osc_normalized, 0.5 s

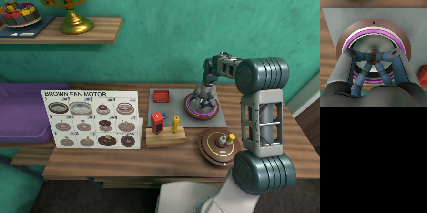R 619 32 878, 0 0 -100, 59 81 0, 21, tips 0 -21 154, 21 0 154, 0 19 154, -19 0 154. Base. Head 9 51. Camera 16 176 1556, 62 10 -78, 16 -99 0

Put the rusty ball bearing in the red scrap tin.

[0.078, 0.379, 0.310, 0.000, 0.000, 0.000, 0.92, 0.000, 0.000, 0.000, 0.000, 0.000, 0.000, 0.000, 0.000, 0.000, 0.000, 0.000, 0.000, 0.000, 0.000, 0.000, 0.000, 0.000]
